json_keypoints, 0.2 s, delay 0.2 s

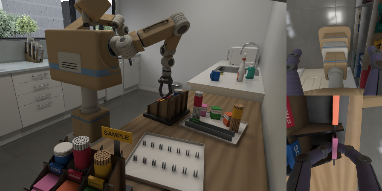R 305 -391 927, 0 1 -100, 14 99 2, 3, tips 0 -9 145, 0 10 146. L 348 -5 1112, 0 0 -100, 0 -100 0, 126, tips 0 75 146, 0 -74 147. Base. Camera -720 -841 1309, 81 49 -32, 52 -85 3
{"right": {"points": [304.7, -392.9, 1046.6, 303.5, -402.5, 926.4, 306.8, -379.8, 926.8], "thumb": [0.0, -9.3, 145.3], "index": [0.0, 10.2, 146.1]}, "left": {"points": [347.7, -4.9, 1232.3, 347.6, -77.8, 1112.2, 347.6, 68.3, 1112.4], "thumb": [0.0, 74.6, 146.0], "index": [0.0, -74.0, 146.6]}, "base": [0.0, 0.0, 0.000]}

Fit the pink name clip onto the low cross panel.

{"right": {"points": [303.0, -393.1, 1026.9, 303.1, -401.2, 906.7, 305.9, -381.4, 907.1], "thumb": [0.0, 11.3, 133.3], "index": [0.0, -22.7, 126.3]}, "left": {"points": [346.8, -4.1, 1232.5, 346.6, -77.0, 1112.4, 346.6, 69.1, 1112.6]}}
